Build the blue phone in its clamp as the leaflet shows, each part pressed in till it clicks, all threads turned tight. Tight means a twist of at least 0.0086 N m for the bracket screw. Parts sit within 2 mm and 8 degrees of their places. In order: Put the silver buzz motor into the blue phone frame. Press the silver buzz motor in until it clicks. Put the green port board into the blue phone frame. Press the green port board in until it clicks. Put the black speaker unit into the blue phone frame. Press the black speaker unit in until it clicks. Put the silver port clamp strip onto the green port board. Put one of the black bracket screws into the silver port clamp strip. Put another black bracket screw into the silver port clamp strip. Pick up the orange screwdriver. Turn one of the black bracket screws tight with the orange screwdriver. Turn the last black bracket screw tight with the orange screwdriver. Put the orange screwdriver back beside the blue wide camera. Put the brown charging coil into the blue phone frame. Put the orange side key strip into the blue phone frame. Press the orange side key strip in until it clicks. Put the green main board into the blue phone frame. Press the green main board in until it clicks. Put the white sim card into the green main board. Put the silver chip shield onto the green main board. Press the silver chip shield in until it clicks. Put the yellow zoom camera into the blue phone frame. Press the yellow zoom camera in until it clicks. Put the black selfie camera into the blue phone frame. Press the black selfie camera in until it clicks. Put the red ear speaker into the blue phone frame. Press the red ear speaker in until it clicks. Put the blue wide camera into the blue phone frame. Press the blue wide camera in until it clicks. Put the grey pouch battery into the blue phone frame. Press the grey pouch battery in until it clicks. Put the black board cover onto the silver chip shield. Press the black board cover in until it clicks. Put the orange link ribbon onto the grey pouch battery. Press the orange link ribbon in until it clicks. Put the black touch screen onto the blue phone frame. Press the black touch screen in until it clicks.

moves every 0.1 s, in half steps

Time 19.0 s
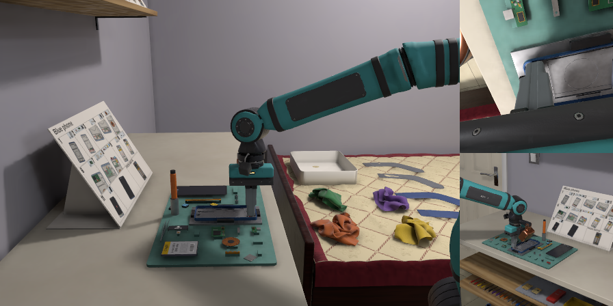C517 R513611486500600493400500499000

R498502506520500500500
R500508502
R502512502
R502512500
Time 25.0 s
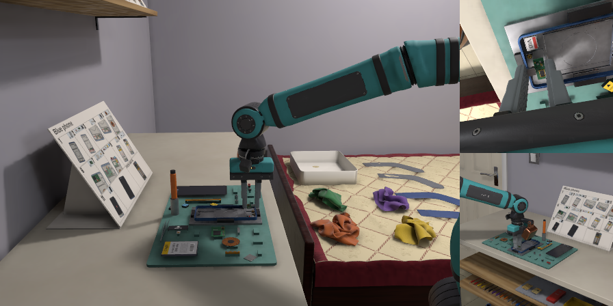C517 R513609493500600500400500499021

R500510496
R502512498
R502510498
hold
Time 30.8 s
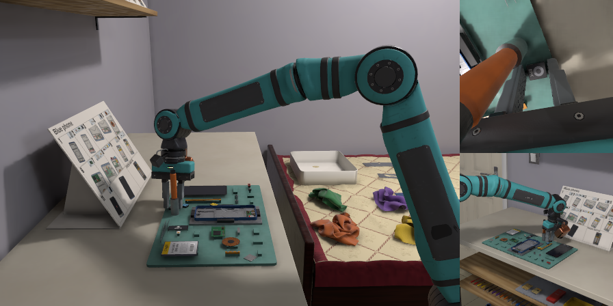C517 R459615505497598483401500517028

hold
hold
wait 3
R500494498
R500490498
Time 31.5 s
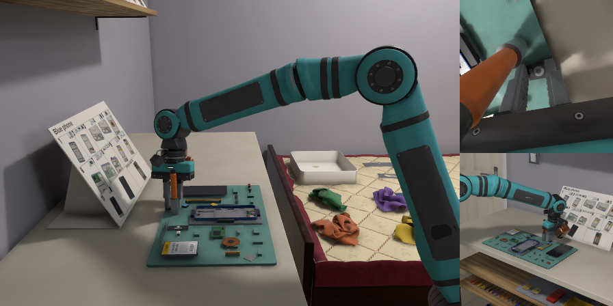C517 R459615505497598483401500517022

R502482498
R502476500
R502472500
R506474499
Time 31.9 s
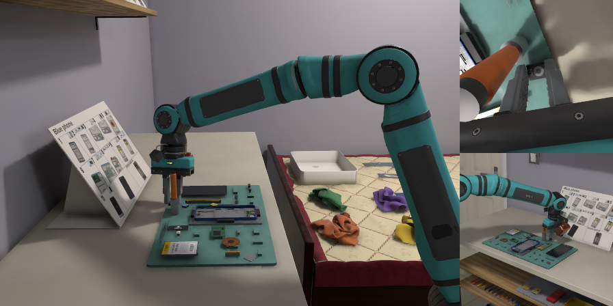C517 R459611505497598483401500517022

R524480496502498500500
R546486496502496500500
R578488495500492500500
R604488493500490500500
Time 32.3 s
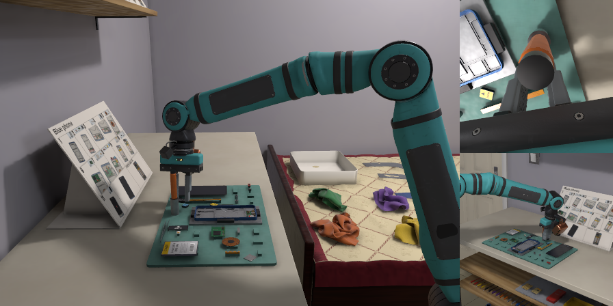C517 R465609505497599483401500515022

R620490490500488500500
R625492488500488500500
R623496486500488500500
R623498485500488500500
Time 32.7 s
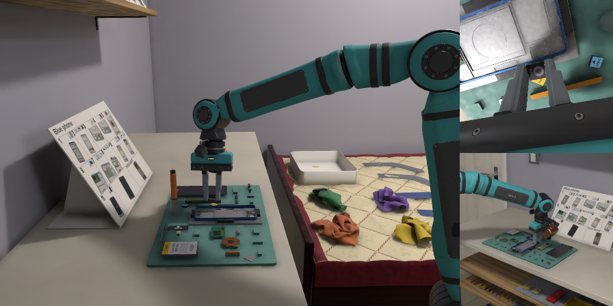C517 R489608503498598482400499507022

R623500479502488498500
R621502477502488498500
R603502478500490498500
R578502482500492500500
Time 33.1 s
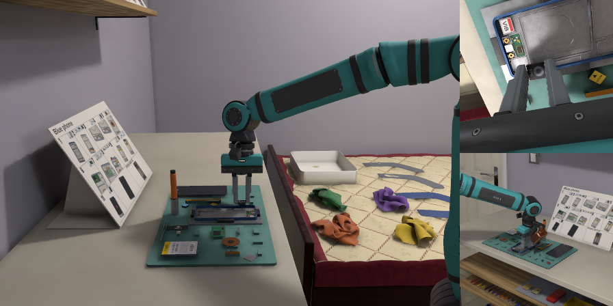C517 R509609499500598483400500500022

R546500488
hold
hold
R502498500
hold
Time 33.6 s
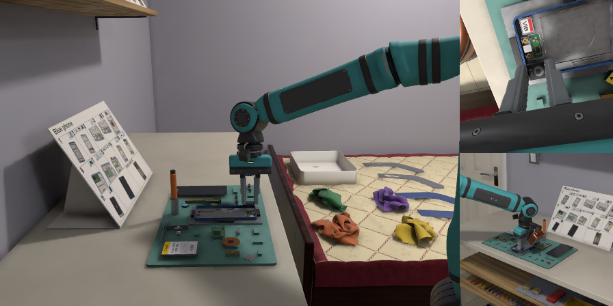C517 R513609498500599483400500499022

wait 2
R502500498
R502504498
R502508498
R500508498
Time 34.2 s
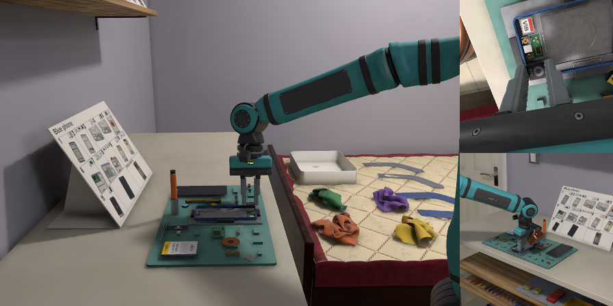C517 R513610498500599483400500499022

hold
R502502500500500500503
hold
R502498500500500500475
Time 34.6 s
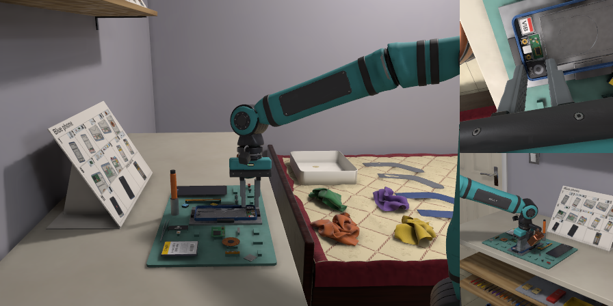C517 R513611498500598483400500499025

hold
hold
hold
R502498498502500500500
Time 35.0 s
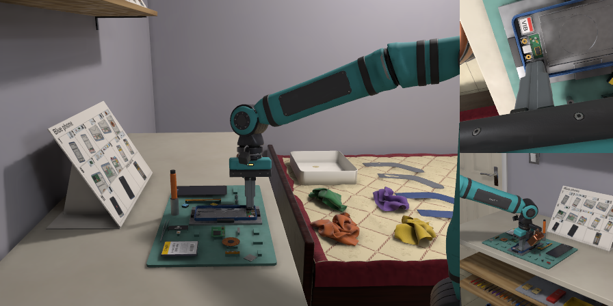C517 R513611498500598483400500499000

R500498498510500500500
R498498500520500500500
R496496500526500500500
R498498500526500500500
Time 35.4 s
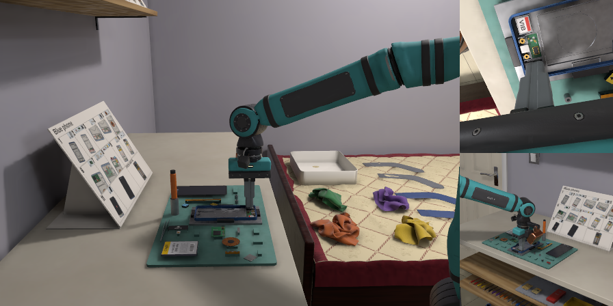C517 R512611499500600494400500499000

R500502500520500500500
R500508500
R500512500
R500512498
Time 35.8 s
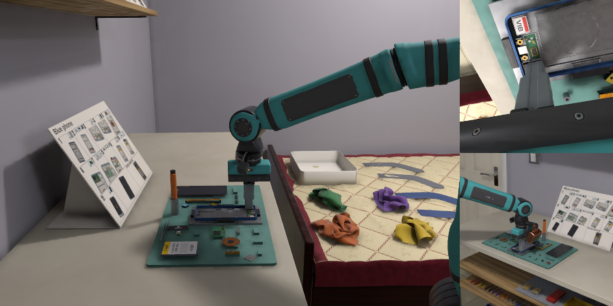C517 R512613499500600500400500499000

R502512498
R502514498
R502514498
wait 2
R502500498
R502486498
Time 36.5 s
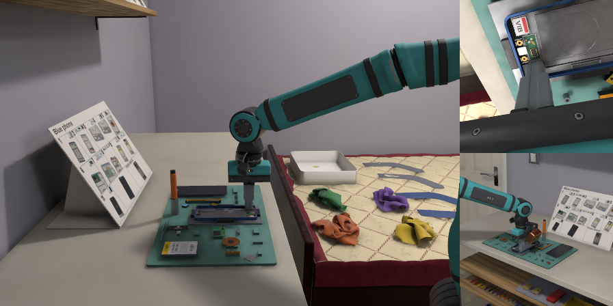C517 R512613499500600501400500499000

R502478498
R502472496
R498478480
R493484460500500500513
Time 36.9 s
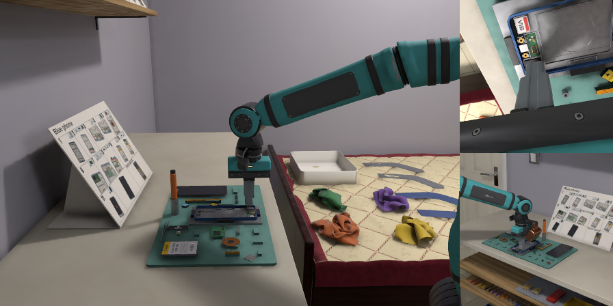C517 R512610498500600500400500499000

R483488430
R477488408
R473492392
R475496390498500502500
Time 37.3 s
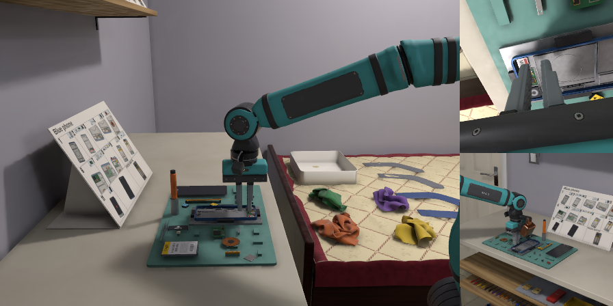C517 R508608484501600501400501499013

R479502406
R485502428
R491502458
R496500480
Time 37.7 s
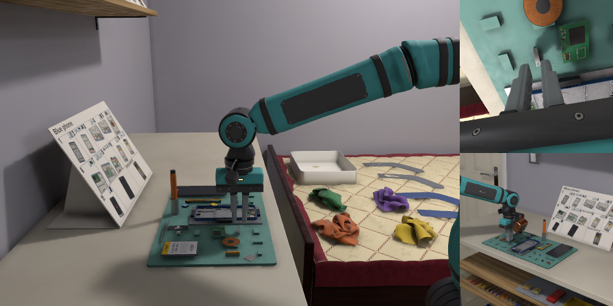C517 R505609470500600501400500499013

hold
hold
hold
R502512500
R502524500
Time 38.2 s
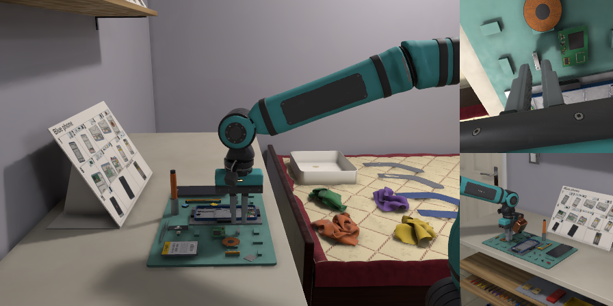C517 R505609469500600500400500499013

R502532500
R500526500
R502516500
hold
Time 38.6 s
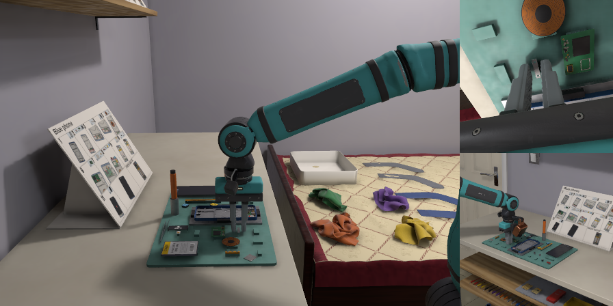C517 R504614469500600500400500499013

hold
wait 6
R500498500
R500498502
hold
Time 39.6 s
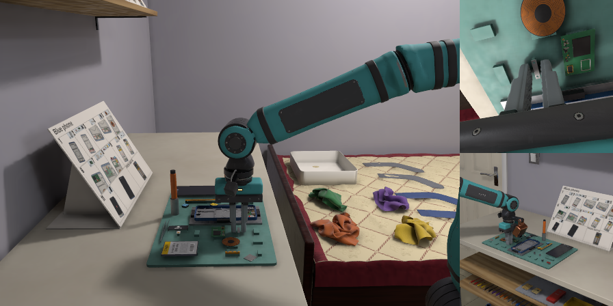C517 R504615470500600500400500499013

hold
hold
hold
hold
hold
hold
hold
R502498498
hold
hold
R502498498
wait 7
R502498500500500500497
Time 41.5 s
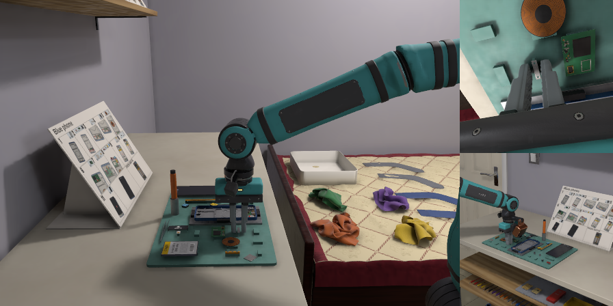C517 R504615469500600500400500499013

R502498500500500500496
hold
R502498500500500500497
hold
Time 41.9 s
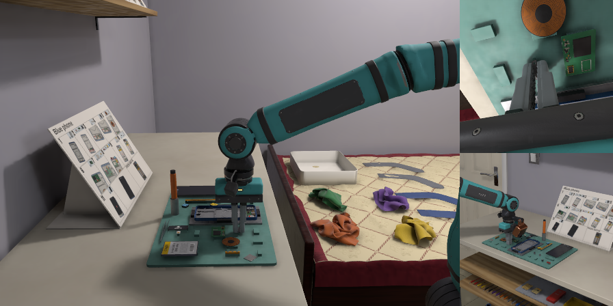C517 R504615470500600500400500499005

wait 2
R502486500
R502476500500500500509
R502470498
R502472502
